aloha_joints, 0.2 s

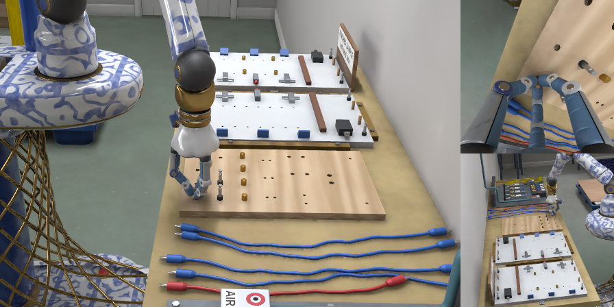R joints 36 46 -15 102 19 35 -63, 379 -347 39, 0 0 -100, 100 0 0, 3, tips 0 -9 147, 9 5 147, -9 5 147. Torso joints 586. Base. Camera 427 -1410 681, 2 88 -47, 100 -1 2
[0.629, 0.800, -0.264, 1.777, 0.340, 0.612, -1.094, 0.02, 0.000, -0.009, 0.147, 0.009, 0.005, 0.147, -0.009, 0.005, 0.147, 0.586, 0.000, 0.000, 0.000]

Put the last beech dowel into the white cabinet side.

[0.629, 0.800, -0.263, 1.777, 0.340, 0.612, -1.095, 0.00, 0.000, 0.001, 0.142, -0.004, -0.003, 0.139, 0.004, -0.003, 0.139, 0.586, 0.000, 0.000, 0.000]
